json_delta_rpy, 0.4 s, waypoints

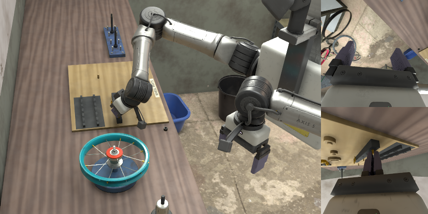R 464 -447 900, 12 -57 -81, 98 20 0, 3. L 500 136 1140, 0 0 -100, 0 -100 0, 94. Base. Camera 1157 561 1830, -54 -60 -60, -77 64 5

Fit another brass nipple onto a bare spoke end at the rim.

{"right": {"position": {"x": 0.0, "y": -0.1, "z": 4.9}, "rotation": {"roll": 0.1, "pitch": 0.0, "yaw": 0.0}, "grip": 0.00}}
